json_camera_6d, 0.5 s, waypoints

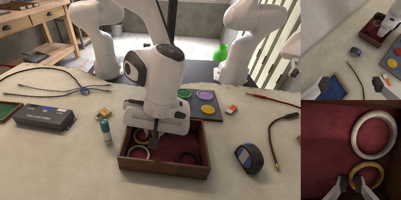R 9 113 534, -13 80 58, -99 -17 2, 16. L 391 -51 380, -52 85 10, -55 -42 72, 80. Camera 444, 1 -78 -63
{"right": {"position": [0.009, 0.113, 0.534], "rotation": [-0.114, 0.569, -0.814, -0.985, -0.171, 0.018], "gripper": 0.016}, "left": {"position": [0.391, -0.051, 0.380], "rotation": [-0.655, -0.314, -0.687, -0.551, -0.424, 0.719], "gripper": 0.080}}

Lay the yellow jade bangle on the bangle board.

{"right": {"position": [0.009, 0.113, 0.535], "rotation": [-0.118, 0.568, -0.814, -0.985, -0.173, 0.021], "gripper": 0.009}, "left": {"position": [0.391, -0.051, 0.380], "rotation": [-0.655, -0.314, -0.687, -0.551, -0.424, 0.719], "gripper": 0.080}}
